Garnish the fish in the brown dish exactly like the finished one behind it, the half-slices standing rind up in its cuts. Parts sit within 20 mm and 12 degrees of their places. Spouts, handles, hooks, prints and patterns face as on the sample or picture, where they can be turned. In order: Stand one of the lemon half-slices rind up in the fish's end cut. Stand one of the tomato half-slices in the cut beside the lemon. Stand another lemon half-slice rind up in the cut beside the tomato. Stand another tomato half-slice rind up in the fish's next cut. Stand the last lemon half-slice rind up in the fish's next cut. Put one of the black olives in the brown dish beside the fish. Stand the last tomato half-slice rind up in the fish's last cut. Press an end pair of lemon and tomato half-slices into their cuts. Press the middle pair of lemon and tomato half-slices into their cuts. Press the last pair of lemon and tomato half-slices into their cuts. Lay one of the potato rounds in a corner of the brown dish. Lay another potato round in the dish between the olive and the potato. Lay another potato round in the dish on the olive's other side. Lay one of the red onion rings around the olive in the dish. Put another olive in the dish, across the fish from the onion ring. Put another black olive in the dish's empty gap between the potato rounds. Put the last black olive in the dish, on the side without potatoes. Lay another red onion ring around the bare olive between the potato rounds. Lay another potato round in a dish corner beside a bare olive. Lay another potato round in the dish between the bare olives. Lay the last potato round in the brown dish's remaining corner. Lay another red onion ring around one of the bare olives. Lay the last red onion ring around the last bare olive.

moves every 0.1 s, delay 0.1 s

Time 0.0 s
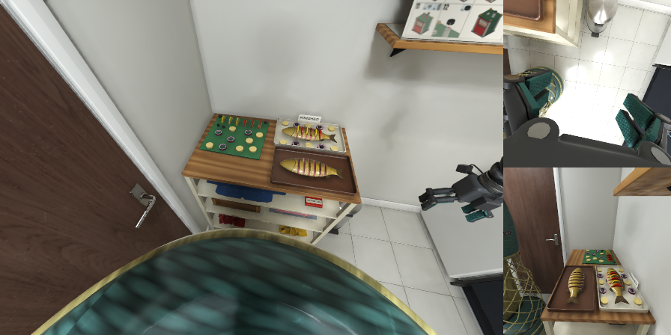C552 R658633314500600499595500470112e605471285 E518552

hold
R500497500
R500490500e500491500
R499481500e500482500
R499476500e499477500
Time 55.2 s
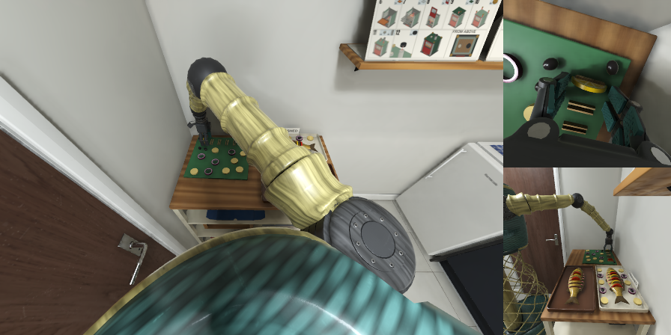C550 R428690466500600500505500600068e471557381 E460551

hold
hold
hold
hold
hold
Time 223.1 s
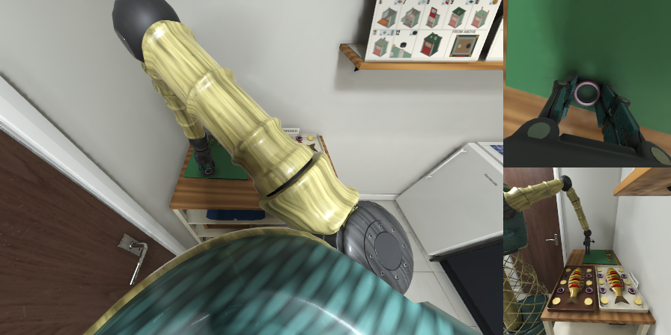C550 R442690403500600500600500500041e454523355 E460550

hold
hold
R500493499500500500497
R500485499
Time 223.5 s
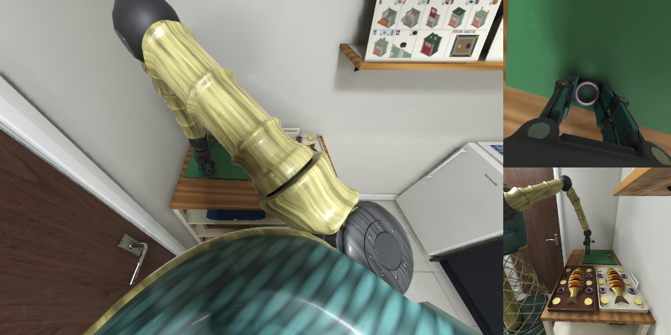C551 R442689403500600500600500500040e455522354 E460551

R503472499
R508463496
R521464491
R535472486
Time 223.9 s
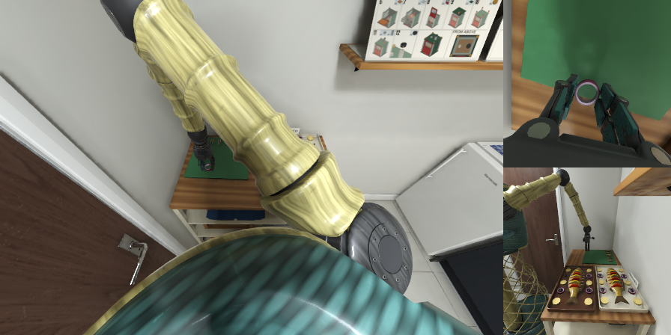C550 R447676401500600500600500500040e459510350 E460550

R545485484
R548495482
R550500481
R549500481
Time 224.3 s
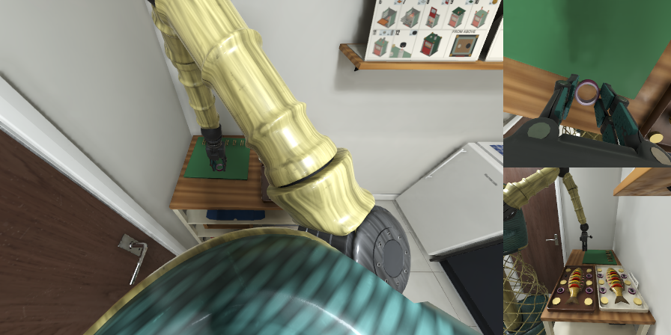C550 R464672395500600500600500500039e470501353 E460551

R549500481
R550500481
R550500481
R550500481
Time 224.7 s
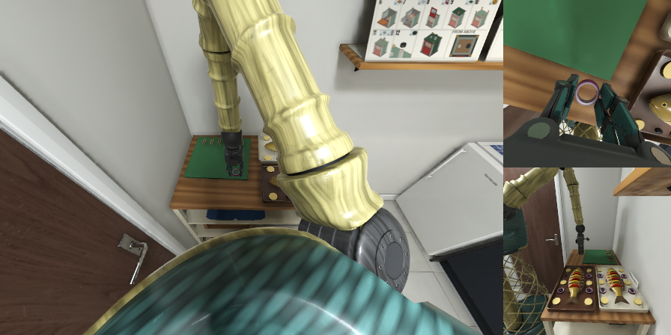C550 R485672387500600500600500500039e488496362 E460551

R550500481
R549500481
R550500481
R550500481
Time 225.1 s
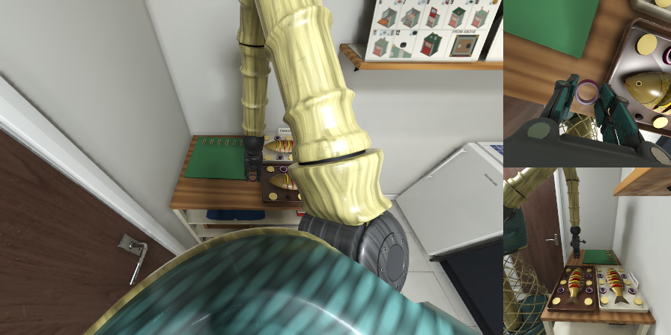C550 R510672378499600500600501500039e514494372 E460551

R550500481
R549500481
R549501481
R548503481
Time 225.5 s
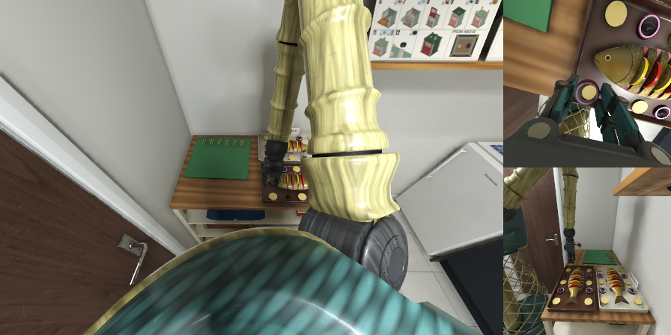C550 R531672370499600500600501500039e537494376 E460551

R545511483e550513509
R538519486e545522513
R525523490e530527515
R512522495
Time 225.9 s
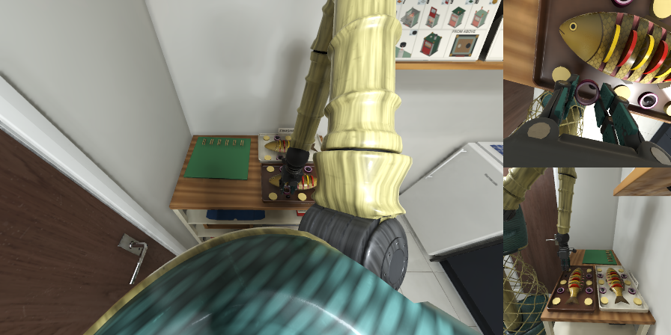C550 R546678364499600500600501500039e554499379 E460551

R503516498
R499509499
R499504500
R500502500
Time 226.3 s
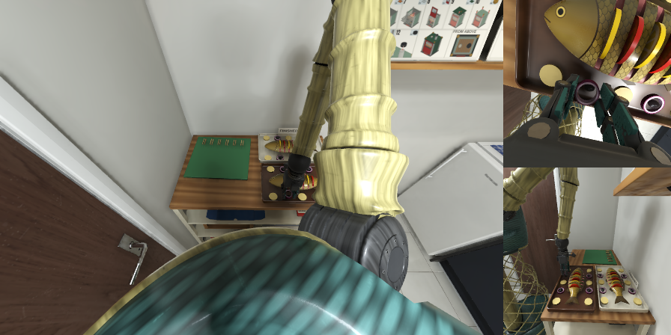C550 R548684363500600500600500500039e558508384 E460551

R500501500
hold
hold
hold
R502503500
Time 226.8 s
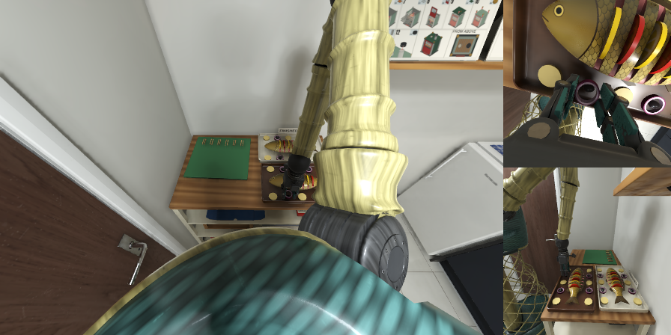C550 R548684363500600500600500500039e558508384 E460550

R504507500
R503511500
R501514500
R499512500
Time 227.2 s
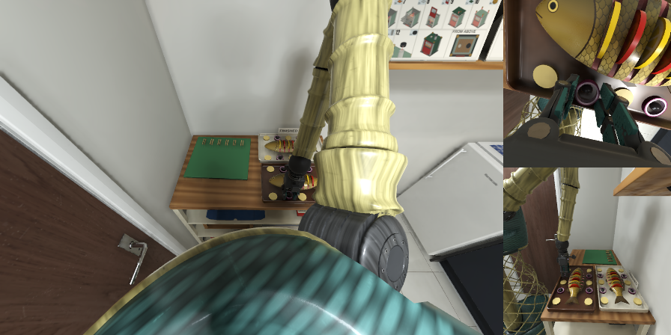C550 R549688363500600500600500500039e560513387 E460551

R499508500
hold
R500501499
hold
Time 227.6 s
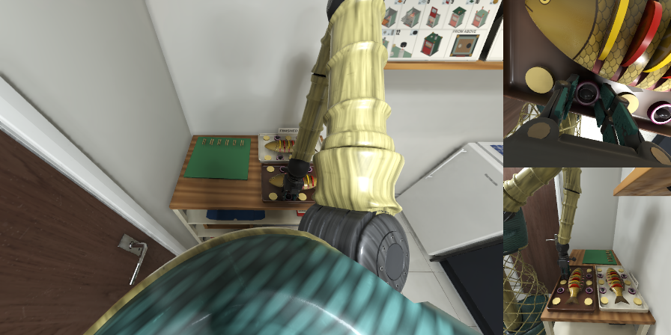C550 R549691363500600500600500500040e561516388 E460550

hold
R499500500500500500516
hold
hold
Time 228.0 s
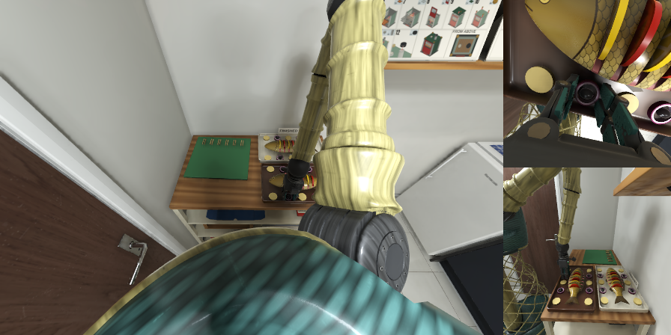C550 R549691363500600500600500500051e561516388 E460551

hold
R500499499
hold
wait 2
R500493500
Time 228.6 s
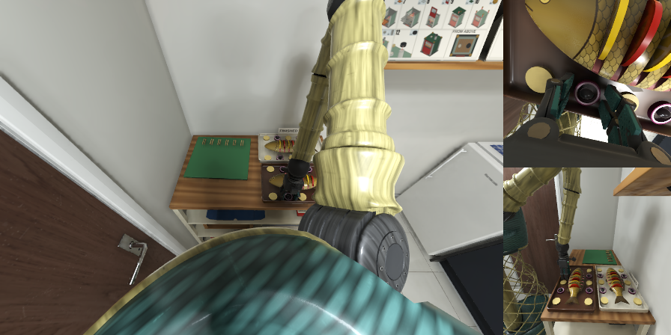C550 R549691363500600500600500500056e561516388 E460551

R500485500
R500473500
R501462500
R505454503
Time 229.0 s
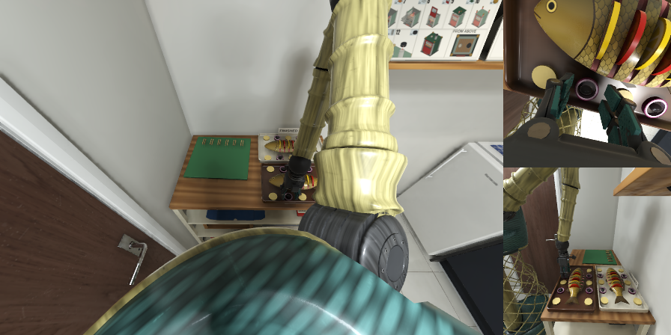C551 R549683364499600500600501500056e559504381 E460551

R509452508
R514453513
R519456517
R523460521
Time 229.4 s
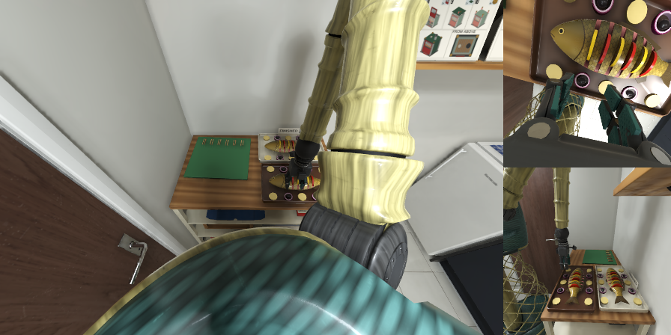C550 R554663368499600500600501500056e557482364 E460551

R525464522
R522471520
R517477516
R512484511
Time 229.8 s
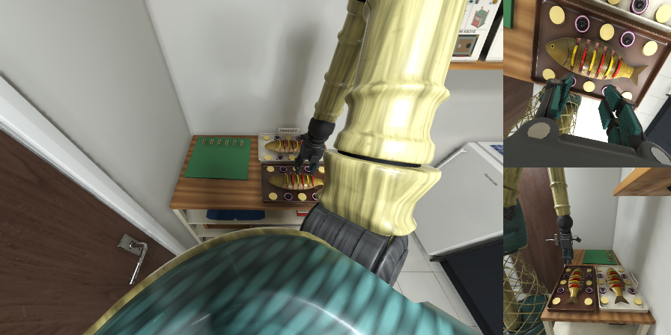C550 R564648377499600500600501500056e558472352 E460551

R507490507
R503495503
hold
R500500500
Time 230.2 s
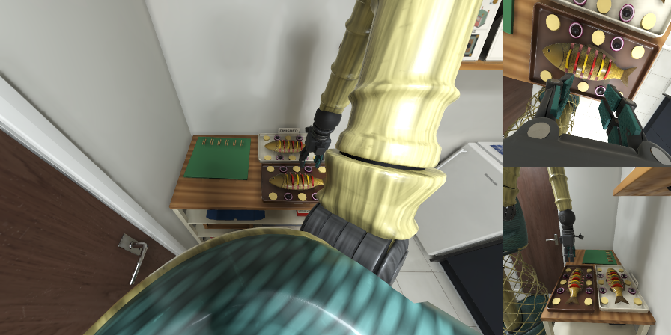C550 R567645379500600500600500500056e557470350 E460551

hold
hold
hold
R500500500501500500540
R500500500500500500540
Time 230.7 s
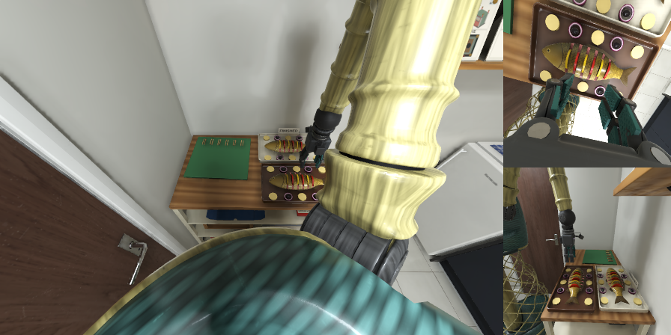C550 R567645379500600500600500500056e557470350 E460551

R500499499500500500540
R499499499500500500540
R499500499500500500517
hold
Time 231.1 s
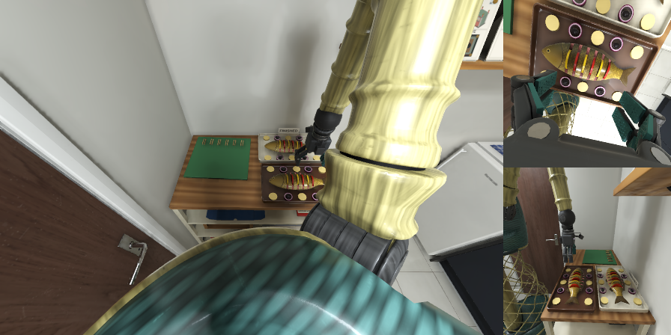C550 R567645379500600500600500500112e557470350 E460550

hold
R500499500
hold
hold
hold
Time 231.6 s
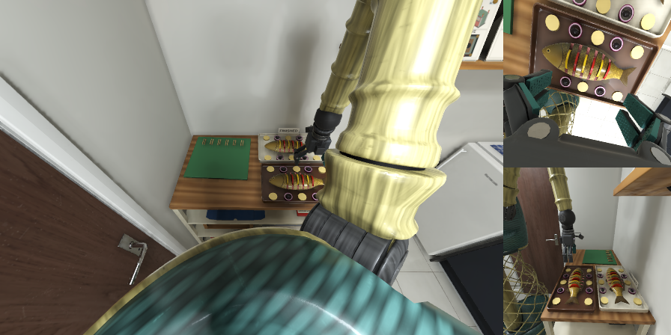C550 R567645379500600500600500500112e557470350 E460551

hold
hold
hold
hold
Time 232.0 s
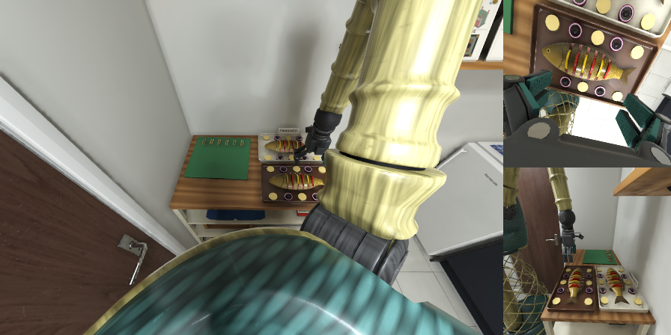C550 R567645379500600500600500500112e557470350 E460551

hold
hold
hold
hold
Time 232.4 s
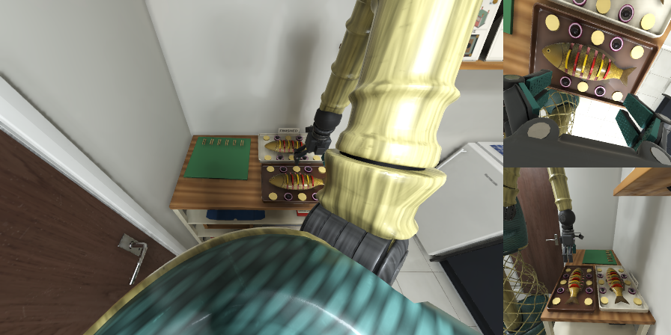C550 R567645379500600500600500500112e557470350 E460551

done
